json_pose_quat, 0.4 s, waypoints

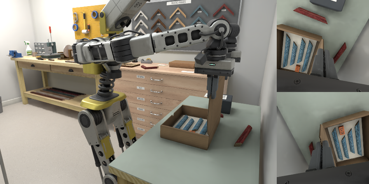R 600 -191 220, 1 6 -100, -100 6 -1, 2. L 596 126 220, 1 -3 -100, 100 9 1, 2. Base. Camera 711 -847 417, -50 82 -29, 86 52 -1
{"right": {"position": [0.600, -0.191, 0.220], "rotation": [0.023, -0.684, 0.729, 0.017], "gripper": 0.002}, "left": {"position": [0.596, 0.126, 0.220], "rotation": [0.015, 0.675, 0.738, -0.008], "gripper": 0.002}, "base": [0.000, 0.000, 0.000]}

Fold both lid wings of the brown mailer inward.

{"right": {"position": [0.582, -0.190, 0.220], "rotation": [0.056, -0.518, 0.853, 0.001], "gripper": 0.005}, "left": {"position": [0.570, 0.121, 0.220], "rotation": [0.047, 0.510, 0.859, 0.009], "gripper": 0.005}, "base": [0.001, 0.000, 0.000]}
